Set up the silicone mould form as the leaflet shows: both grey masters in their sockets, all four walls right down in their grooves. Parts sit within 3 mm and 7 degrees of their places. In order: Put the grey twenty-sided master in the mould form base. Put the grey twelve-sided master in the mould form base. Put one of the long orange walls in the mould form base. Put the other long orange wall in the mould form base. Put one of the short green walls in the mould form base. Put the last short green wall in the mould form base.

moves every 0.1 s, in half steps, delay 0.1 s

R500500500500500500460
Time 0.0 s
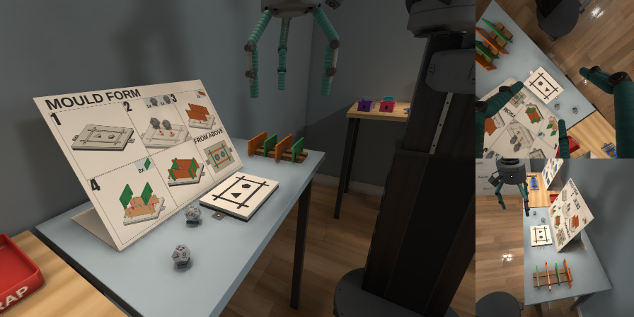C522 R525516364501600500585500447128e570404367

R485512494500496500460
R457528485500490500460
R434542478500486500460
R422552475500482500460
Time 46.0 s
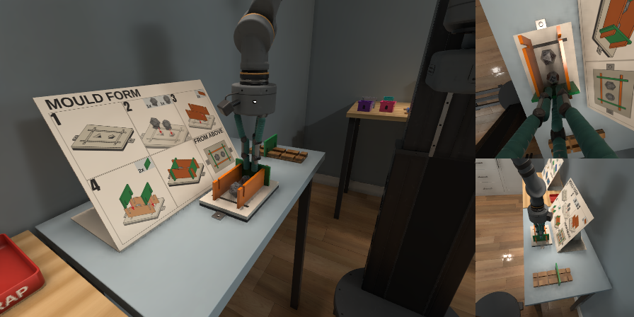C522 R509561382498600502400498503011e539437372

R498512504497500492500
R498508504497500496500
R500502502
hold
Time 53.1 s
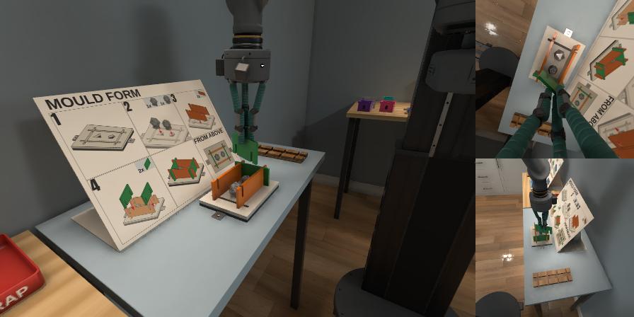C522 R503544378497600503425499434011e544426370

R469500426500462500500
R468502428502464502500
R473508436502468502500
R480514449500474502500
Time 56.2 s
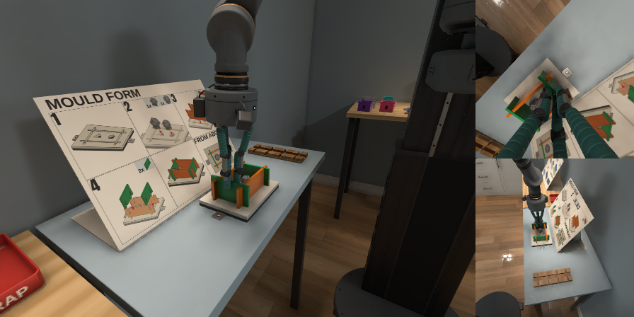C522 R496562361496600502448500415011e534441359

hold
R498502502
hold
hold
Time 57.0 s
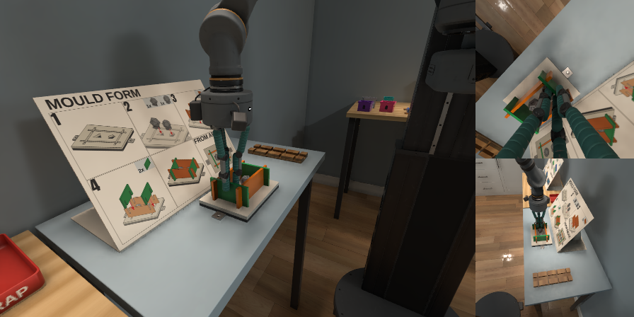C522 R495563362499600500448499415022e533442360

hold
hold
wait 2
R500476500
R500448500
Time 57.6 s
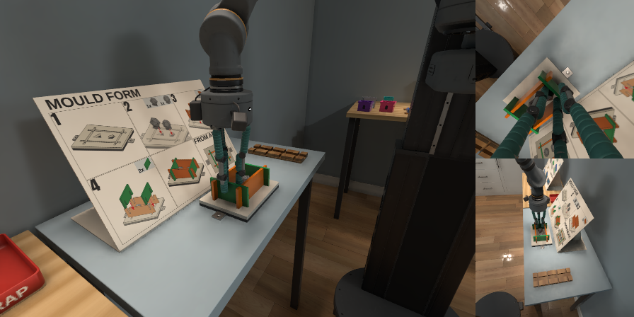C522 R495561362499600500448499415026e533441360

R500428500
R500422500
R500420500
R500426500
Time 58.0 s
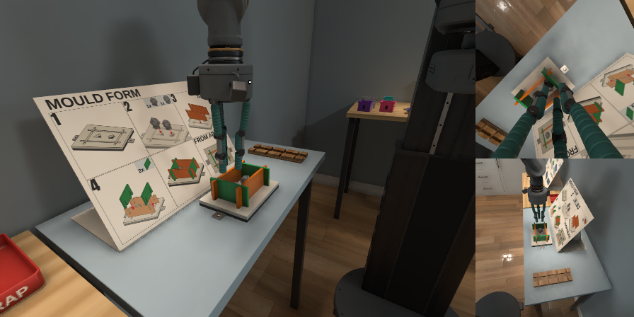C522 R495544362498600500448499415026e540430360

R500440498
R500454500
R500476500
hold
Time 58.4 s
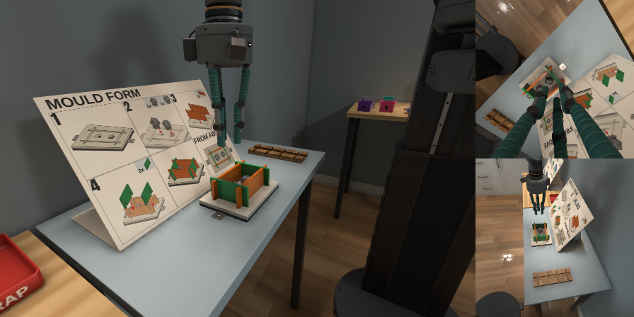C522 R495534362498600500448499415026e544425360

hold
R500500500
hold
hold
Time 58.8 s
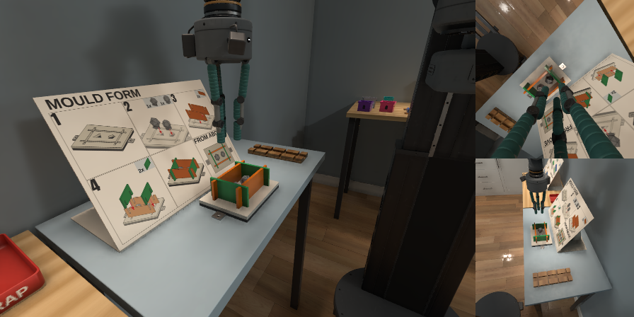C522 R495534362499600500448499415026e543425360

hold
hold
hold
hold
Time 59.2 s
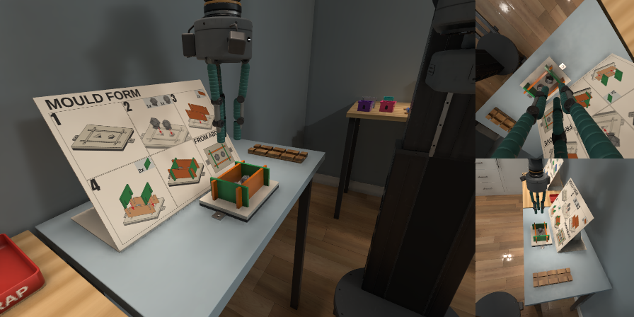C522 R495534362499600500448499415026e543425360

hold
hold
hold
hold
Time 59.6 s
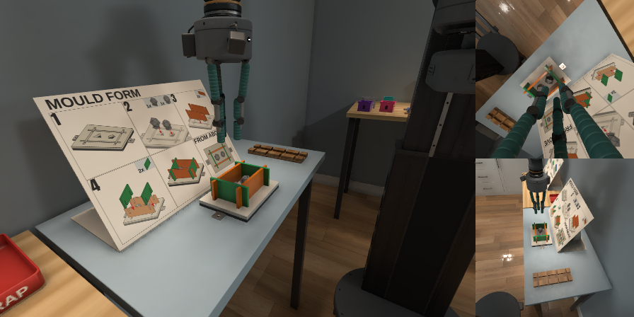C522 R495534362499600500448499415026e543425360

done
